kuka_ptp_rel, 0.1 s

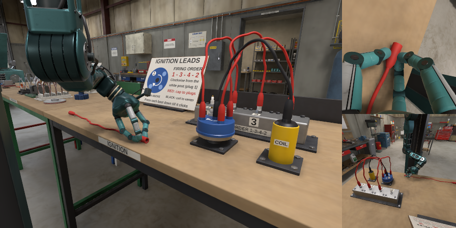R joints -76 -10 96 -48 -90 -146, 242 107 18, 18 -65 -74, -90 -42 15, 6, tips 0 -25 151, 4 2 152, -5 3 153. Torso joints 819. Base. Camera 103 -427 234, 42 87 -25, 90 -43 0

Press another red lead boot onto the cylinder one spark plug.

PTP_REL {A1 -0.03, A2 -0.10, A3 0.32, A4 0.00, A5 -0.17, A6 -0.14}
GRIP(22.4)
